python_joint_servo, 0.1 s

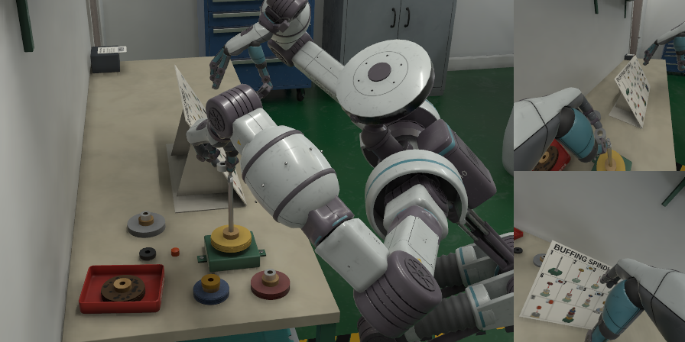R joints 156 43 -57 121 92 -115 75, 590 -119 287, 0 0 -100, 100 0 0, 119, tips 21 -14 152, 30 130 154, 6 130 154. L joints 2 102 80 113 127 -78 22, 588 299 259, -20 -36 -91, -88 48 0, 9, tips 22 -39 152, 23 -79 155, 9 -56 79. Torso joints 127. Camera 388 1635 961, 8 -88 -47, -100 -9 0
right.servo_j([2.717, 0.755, -0.987, 2.120, 1.602, -2.007, 1.314])
right.gripper.move(0.119)
right.move_thumb(0.021, -0.014, 0.152)
right.move_index(0.030, 0.130, 0.154)
right.move_middle(0.006, 0.130, 0.154)
left.servo_j([0.042, 1.776, 1.401, 1.971, 2.221, -1.360, 0.392])
left.gripper.move(0.009)
left.move_thumb(0.022, -0.039, 0.152)
left.move_index(0.023, -0.079, 0.155)
left.move_middle(0.009, -0.056, 0.079)
torso.move(0.127)

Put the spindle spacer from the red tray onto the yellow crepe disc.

right.move_thumb(0.021, -0.013, 0.152)
left.servo_j([0.050, 1.778, 1.404, 1.989, 2.248, -1.364, 0.392])
left.gripper.move(0.000)
left.move_thumb(0.022, -0.048, 0.150)
left.move_index(0.024, -0.070, 0.152)
